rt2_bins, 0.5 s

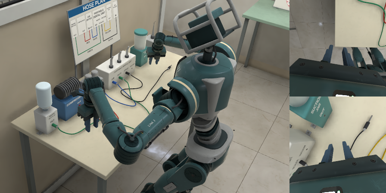R 513 -440 886, 25 -25 -94, -71 -71 0, 31. L 318 401 1025, 4 -2 -100, -19 -98 1, 31. Base. Camera -397 1269 1977, 40 -72 -57, -84 -53 8

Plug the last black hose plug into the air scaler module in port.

0 103 72 126 128 129 54 184 128 128 128 128 128 128 184 128 128 128
